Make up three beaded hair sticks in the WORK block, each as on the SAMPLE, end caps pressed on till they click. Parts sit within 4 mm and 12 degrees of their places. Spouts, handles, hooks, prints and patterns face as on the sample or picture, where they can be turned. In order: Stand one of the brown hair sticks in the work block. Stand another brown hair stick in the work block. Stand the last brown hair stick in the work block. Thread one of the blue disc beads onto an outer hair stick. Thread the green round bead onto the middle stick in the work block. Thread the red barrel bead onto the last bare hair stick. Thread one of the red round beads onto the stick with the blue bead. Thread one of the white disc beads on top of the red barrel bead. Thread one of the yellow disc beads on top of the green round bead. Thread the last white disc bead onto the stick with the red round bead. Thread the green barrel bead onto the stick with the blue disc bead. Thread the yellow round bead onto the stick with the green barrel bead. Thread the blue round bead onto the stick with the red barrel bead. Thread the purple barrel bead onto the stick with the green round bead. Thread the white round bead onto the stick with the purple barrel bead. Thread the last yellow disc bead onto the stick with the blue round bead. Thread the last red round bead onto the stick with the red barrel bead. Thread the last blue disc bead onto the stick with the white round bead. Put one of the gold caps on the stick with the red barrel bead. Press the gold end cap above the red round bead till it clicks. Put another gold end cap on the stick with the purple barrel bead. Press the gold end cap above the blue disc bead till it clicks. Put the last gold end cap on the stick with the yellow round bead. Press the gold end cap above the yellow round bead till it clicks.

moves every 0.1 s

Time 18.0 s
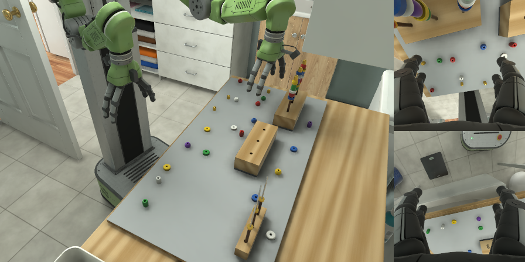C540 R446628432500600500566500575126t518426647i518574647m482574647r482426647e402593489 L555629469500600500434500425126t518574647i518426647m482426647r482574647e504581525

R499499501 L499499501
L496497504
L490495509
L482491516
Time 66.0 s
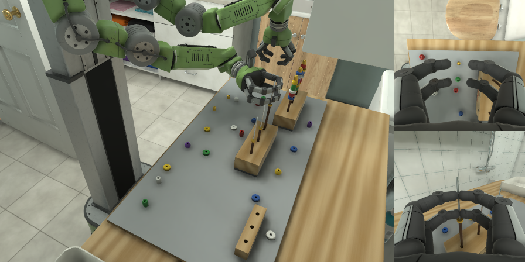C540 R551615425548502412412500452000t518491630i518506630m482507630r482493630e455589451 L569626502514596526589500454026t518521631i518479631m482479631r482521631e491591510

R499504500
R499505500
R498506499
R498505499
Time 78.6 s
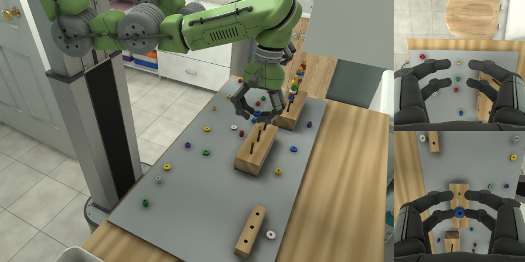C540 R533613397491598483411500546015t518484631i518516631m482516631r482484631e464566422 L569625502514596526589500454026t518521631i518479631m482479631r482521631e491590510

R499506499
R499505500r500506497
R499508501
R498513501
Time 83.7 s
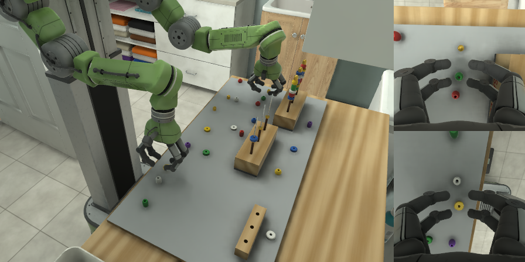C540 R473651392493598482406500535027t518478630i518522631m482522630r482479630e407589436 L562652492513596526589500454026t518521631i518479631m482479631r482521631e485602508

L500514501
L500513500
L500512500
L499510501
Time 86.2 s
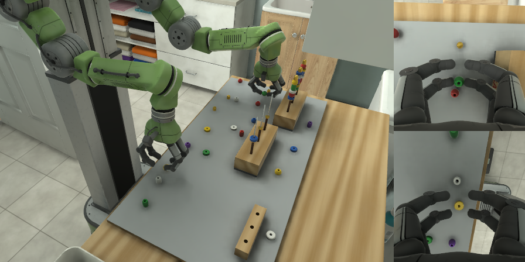C540 R473651392493598482406500535027t518478630i518522631m482522630r482479630e407589436 L562650489514596526589500454013t518515630i518486630m482484632r482516631e485602508

L492462473r500498499
L490461466m500502499
L490462462
L490463461m500502498r500498499
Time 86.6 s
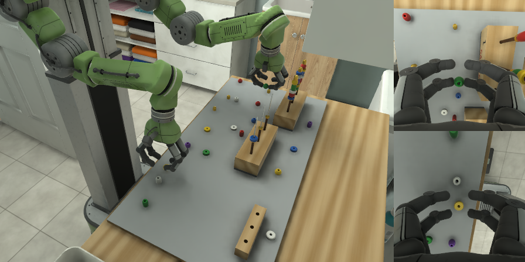C540 R473651392493598482406500535027t518478630i518522631m482522630r482479630e407589436 L559635477514596526589500454013t518515630i518486630m482484631r482516631e488595502

L490464460
L489466460m500503498
L488468459r500497498
L488470457
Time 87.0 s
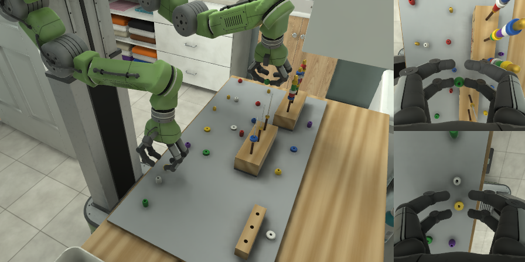C540 R473651392493598482406500535027t518478630i518522631m482522630r482479630e407589436 L554619456514596526589500454013t518515630i518486630m482485630r482515631e491583492

L488473455
L487476453
L487480452m500503499
L486484451
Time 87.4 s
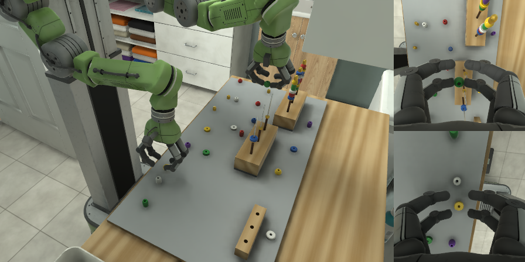C540 R473651392493598482406500535027t518478630i518522631m482522630r482479630e407589436 L549610438514595527589500454013t518515630i518486630m482485630r482515630e494571479

L486487451r500497499
L487491453
L490500464
L493507478499500500500
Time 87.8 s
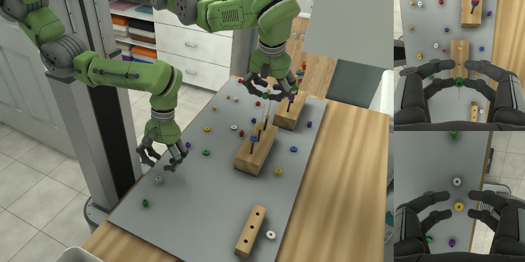C540 R473651392493598482406500535027t518478630i518522631m482522630r482479630e407589436 L544608417513595527589501454013t518515630i518486630m482485630r482515631e495565465

L497506491
Lm500504499
hold
L499500503r500496499
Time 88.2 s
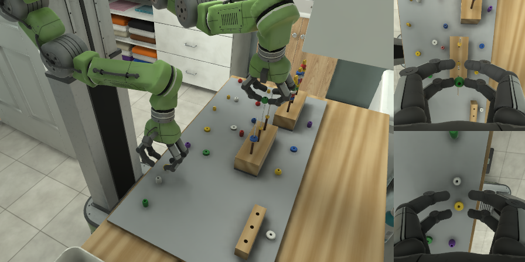C540 R473651392493598482406500535027t518478630i518522631m482522630r482479630e407589436 L543609415513596526589500454013t518515630i518486630m482485631r482515631e495566463

hold
hold
Lr500496498
L501500504
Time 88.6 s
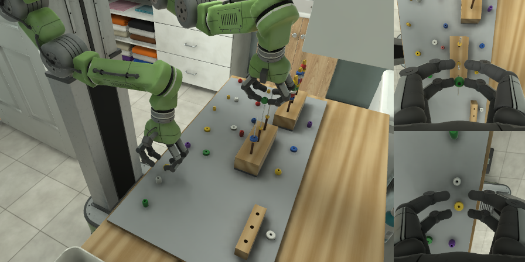C540 R473651392493598482406500535027t518478630i518522631m482522630r482479630e407589436 L543609415513596526589500454013t518515630i518486630m482485631r482515631e495566463

L502502508
L503505510
L503506511
Re501501500 L502506509e500502505
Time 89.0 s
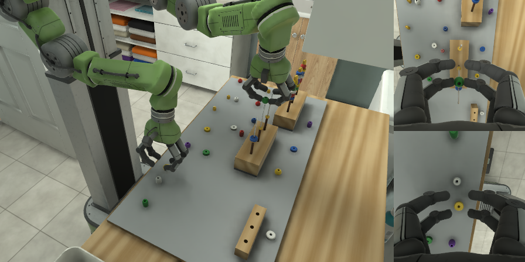C540 R473651392493598482406500535027t518478630i518522631m482522630r482479630e407589436 L545611419513596526589500454013t518515630i518486630m482485631r482515631e495568465

L501506505r500496498e500501502
L500505502m500504498e500501500
L499506501e500502499
L499506501e500502499
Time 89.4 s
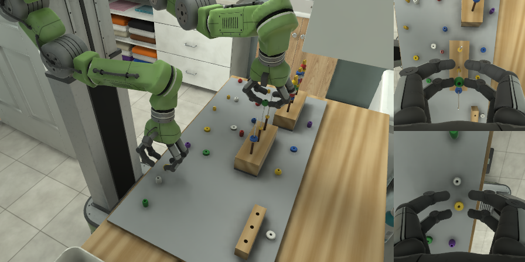C540 R473651392493598482406500535027t518478630i518522631m482522630r482479630e407590436 L545614419513596526589500454013t518515630i518486630m482485631r482515631e495569466

L499510501e500503500
L499515501e500505501
L499521502
L499525502
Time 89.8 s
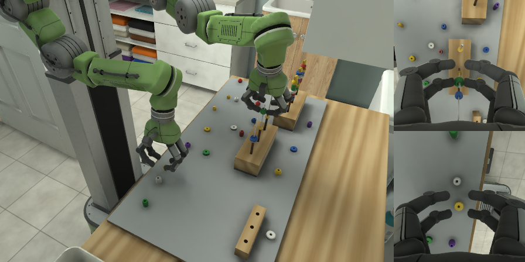C540 R473651392493598482406500535027t518478630i518522631m482522630r482479630e407590436 L545621419513596526589500454013t518515630i518486630m482485631r482515631e495572467

L500525501r500496497
L500524500
L499520501
L499512501t500505500i500494500m500499498r500501498
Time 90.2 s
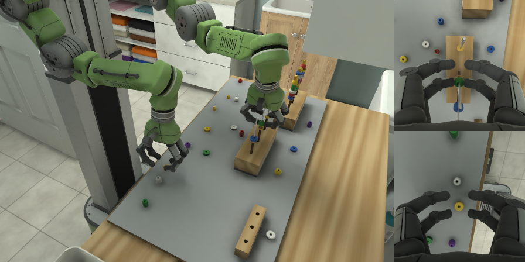C540 R473651392493598482406500535027t518478630i518522631m482522630r482479630e407590436 L545631419513596527589501454013t518515630i518486630m482485631r482515630e495577467

L499505501m500497498r500502499
Lm500497498r500503499
Lm500497499r500503500
Lm500498501r500503501
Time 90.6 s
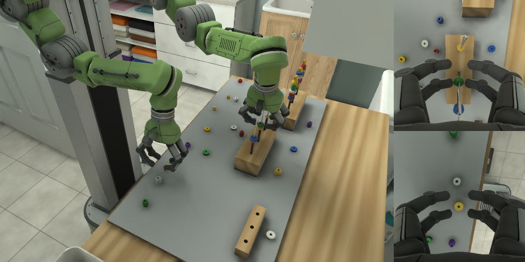C540 R473651392493598482406500535027t518478630i518522631m482522630r482479630e407590436 L545633419513596526589500454024t518520630i518480630m482481629r482518629e495578467

Lm500498502r500502502
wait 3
L500499502
L500499503
hold
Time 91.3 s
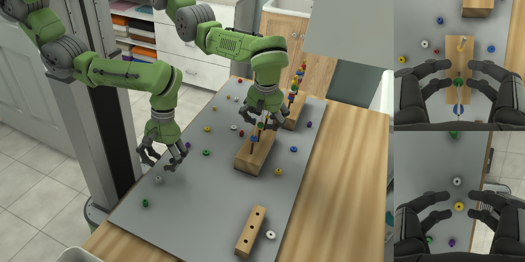C540 R473651392493598482406500535027t518478630i518522631m482522630r482479630e407590436 L545633419513596526589500454024t518520630i518480630m482480630r482520631e495578467

hold
hold
L500488501
L500475501
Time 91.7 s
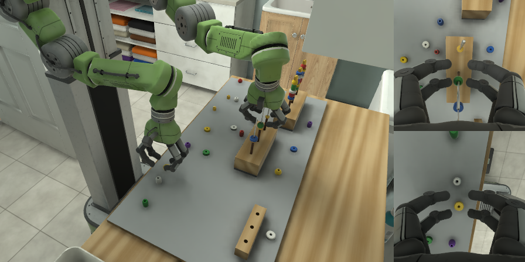C540 R473651392493598482406500535027t518478630i518522631m482522630r482479630e407590436 L545629419514596526589500454024t518520630i518480630m482480631r482520631e495577467

L499462502
L499453503500499500500t500499500m500501500r500499500
L498453503500493500500i500501500
L496460505500486501500
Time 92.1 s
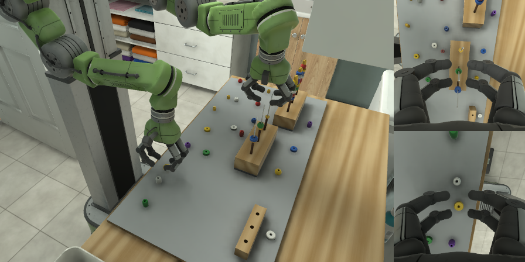C540 R473651392493598482406500535027t518478630i518522631m482522630r482479630e407590436 L545611420512596526592500460023t518519630i518480630m482481630r482519631e495567467

L492473513499483501500
L488485522499482501500
L485497528500481501500
L484507529500481501500
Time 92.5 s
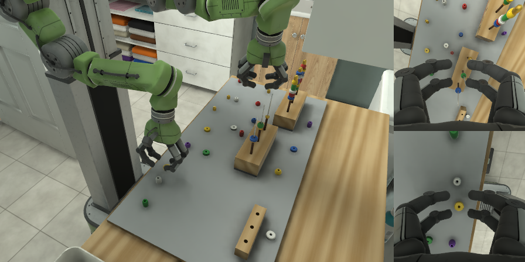C540 R473651392493598483406500535027t518478630i518522631m482522630r482479630e407590436 L539606429504596527599500487022t518519630i518481630m482481630r482519631e493559473

L484517527500481500500
L486523522500481500500
L489527517499481501500
L492529512499481501500e497518511
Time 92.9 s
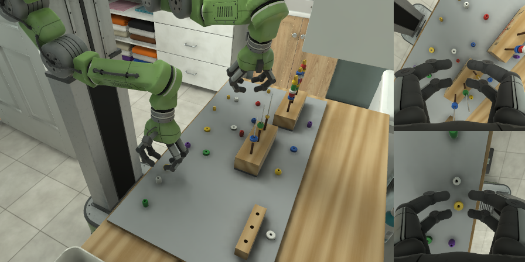C540 R473651392493598482406500535027t518478630i518522631m482522630r482479630e407590436 L534616437496597525599500515022t518519630i518481630m482481630r482519631e490566481

L493531508500481500500e498515508
Re500500500 L494532506500481500500e499518506
L495532504499481500500
L496531502498482499500e500517505
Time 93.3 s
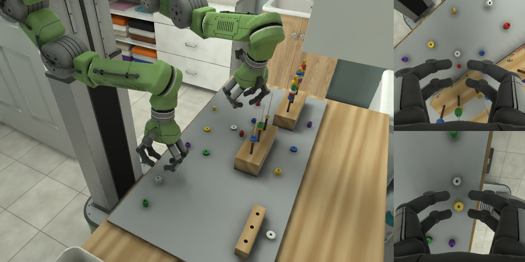C540 R473651392493598482406500535027t518478630i518522631m482522630r482479630e407590436 L531630439489597523590500543022t518519630i518481630m482481630r482519631e489574484

Re501497500 L496532501499482499500e500515504
L496532499499481499500
L497532499499481499500
L498530499498482499500
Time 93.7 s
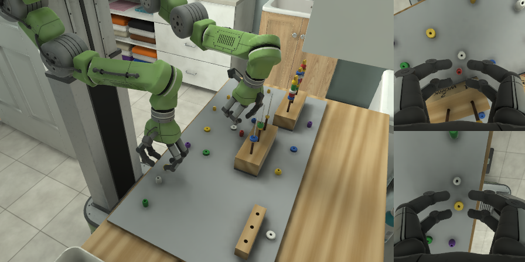C540 R473651392493598482406500535027t518478630i518522631m482522630r482479630e407589436 L530645438484597518575500566022t518519630i518481630m482481630r482519631e490582485

L498524500499486499500
L498516500499490499500
L499508500499495500500
hold
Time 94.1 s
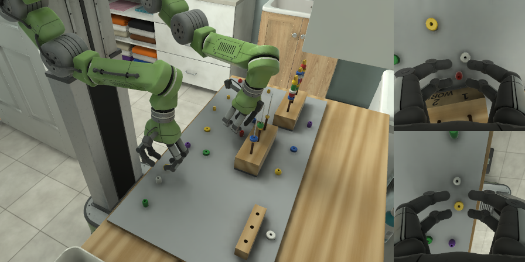C540 R473651392493598482406500535027t518478630i518522631m482522630r482479630e407589436 L530651438483597515566500575022t518519630i518481630m482481630r482519631e490588486

hold
hold
L499508501
L499516501
L499517501
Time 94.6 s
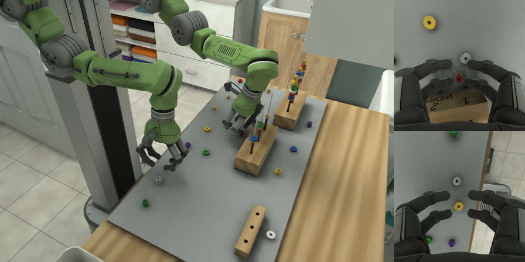C540 R473651392493598482406500535027t518478630i518522631m482522630r482479630e407589436 L530654438482597515566500575022t518519630i518481630m482481630r482519631e490590486

L499514501
L499508501499500499500
hold
hold
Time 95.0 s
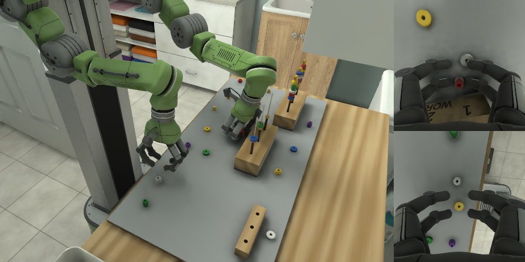C540 R473651392493598482406500535027t518478630i518522631m482522630r482479630e407589436 L530659438483597515566500575022t518519630i518481630m482481630r482519631e489592487

Lt500498500i500503500m500503500r500497500
Lt500496500i500505500m500505500r500495500
Lt500496500m500505500r500495500
Lt500496500i500504500m500504500r500496500
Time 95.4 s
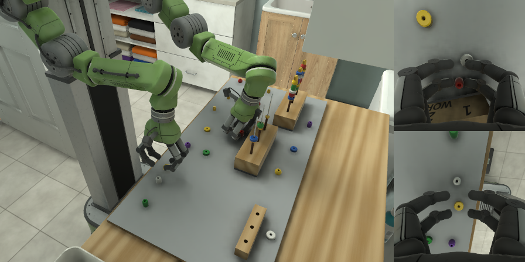C540 R473651392493598482406500535027t518478630i518522631m482522630r482479630e407589436 L530659438483597515566500575015t518515630i518485630m482485630r482515631e489592487

Lt500500499i500503498m500503498r500497498
Lt500495496i500511493m500512493r500488493
Lt500489492i500518488m500519487r500480487
Li500516490m500519488r500480488
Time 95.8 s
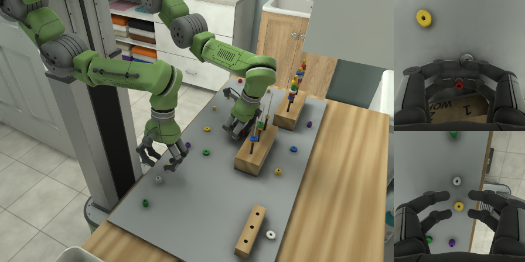C540 R473651392493598482406500535027t518478630i518522631m482522630r482479630e407589436 L530659438483597515566500575000t518509626i518495624m482487629r482513629e489592487

Lt500496498i500507497m500517490r500483490
Lt500505505i500491507m500500502r500501502
Li500491506
Lm500500502
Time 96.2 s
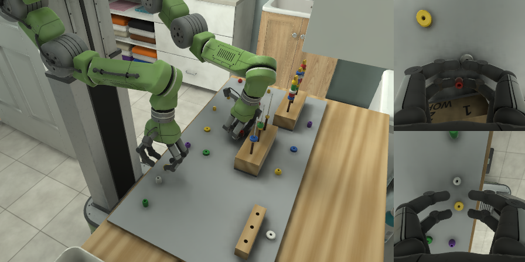C540 R473651392493598482406500535027t518478630i518522631m482522630r482479630e407589436 L530659438483597515566500575005t518512629i518491629m482486631r482514631e489592487

hold
L499499501
L499492501
L500483501m500501499r500499499
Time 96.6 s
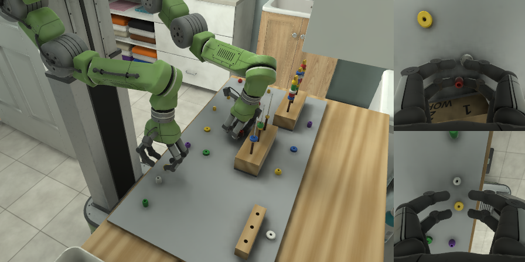C540 R473651392493598482406500535027t518478630i518522631m482522630r482479630e407589436 L529657438483597514566500575010t518513630i518487630m482486632r482514631e489591487

L500478501500502500500m500502499r500498499
L500477502501505500500
L501472502500510500500m500502499
L501469502500515500500r500498499
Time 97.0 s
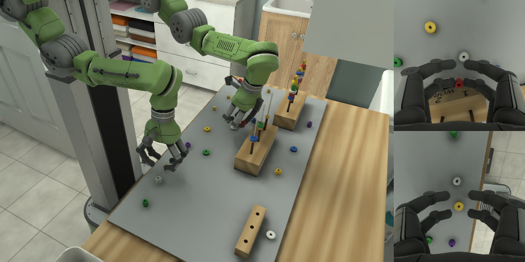C540 R473651392493598482406500535027t518478630i518522631m482522630r482479630e407589436 L530647438485598516572500569010t518513630i518487630m482486631r482514631e489587487

L501467502501518500500m500502498
L501467502501519500500r500497499
L502467502500519500500
L502467502500518500500m500502499
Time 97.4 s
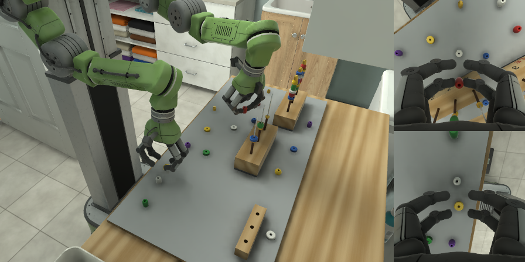C540 R473651392493598482406500535027t518478630i518522631m482522630r482479630e407589436 L531634439489598519587500550010t518513630i518487630m482486631r482514631e488577486

L503466502501518500500m500503499
L504466501501519500500r500497498
L507467498500519500500
L510470495500518501500
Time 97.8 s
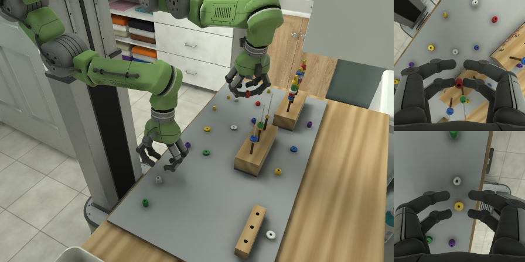C540 R473651392493598482406500535027t518478630i518522631m482522630r482479630e407589436 L533620439495598522597500524010t518513630i518487630m482486631r482513631e488566485

L516473492501518500500
L522478488500518500500
L525487485500518500500
L527494484500518500500m500504499
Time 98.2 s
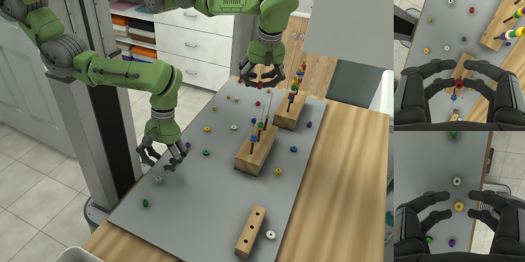C540 R473651392493598482406500535027t518478630i518522631m482522630r482479630e407589436 L542609433501597523600501493010t518513630i518487630m482486631r482513631e494557479

L522499487500514499500
L515501491499510499500
L507502496
L501500500
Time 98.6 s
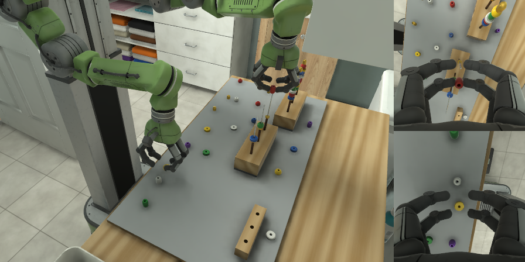C540 R473651392493598482406500535027t518478630i518522631m482522630r482479630e407589436 L550609429505597522597501477010t518513630i518487630m482487631r482514631e498556474

hold
hold
Lr500496498
L500500502m500504498
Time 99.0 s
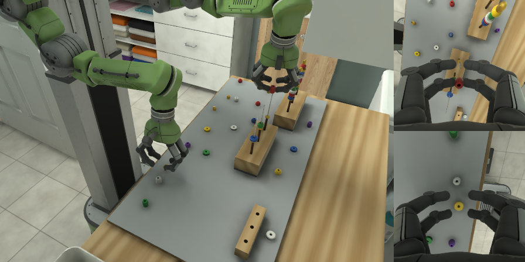C540 R473651392493598482406500535027t518478630i518522631m482522630r482479630e407589436 L550609429505597522597500477010t518513630i518487630m482487631r482514631e498556474

L502502505
L503504509r500496499
L503505511
L503505511
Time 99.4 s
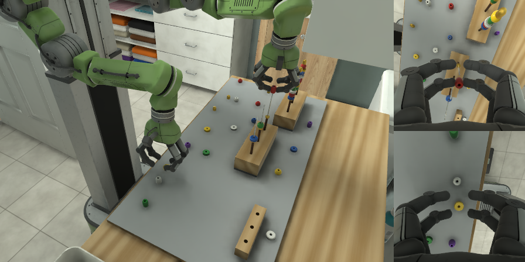C540 R473651392493598482406500535027t518478630i518522631m482522630r482479630e407589436 L551611432505597522597500477010t518513630i518487630m482487631r482514631e498558476

L502506507
L500505503
L499506501
L499507501500501500500r500495498
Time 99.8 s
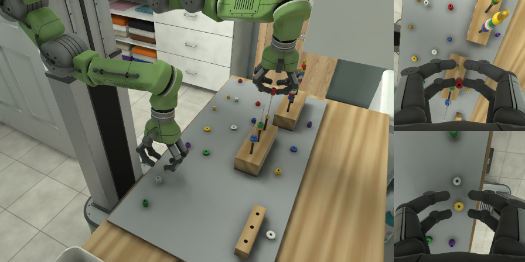C540 R473651392493598482406500535027t518478630i518522631m482522630r482479630e407589436 L552614433505597522597500477010t518513630i518487630m482487631r482514631e498560477

L499509501
L499512501
L499518501r500495497
L499524501
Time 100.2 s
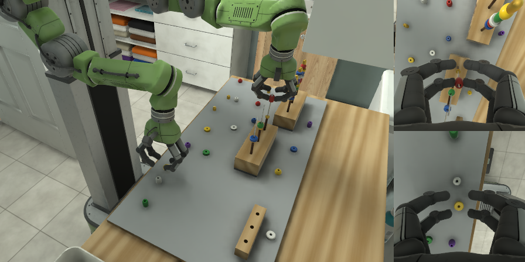C540 R473651392493598482406500535027t518478630i518522631m482522630r482479630e407589436 L552621433505597522597500477010t518513630i518487630m482487631r482513631e498564477

L499526500
L498525500
L499521501m500504497
L499516501t500503500i500497500m500501497r500499498
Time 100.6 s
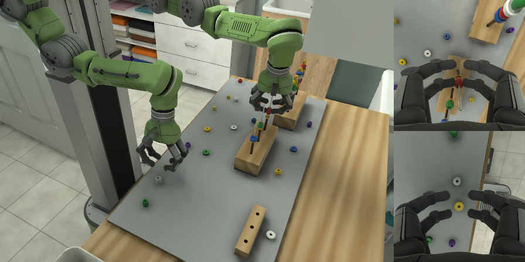C540 R473651392493598482406500535027t518478630i518522631m482522630r482479630e407589436 L552631433505597522597500477010t518514630i518487630m482486630r482513630e498570477

L499508501t500505500i500495500m500498498r500502498
Lt500504500m500498498r500503498
Lm500497499r500503499
Lm500498501r500503501
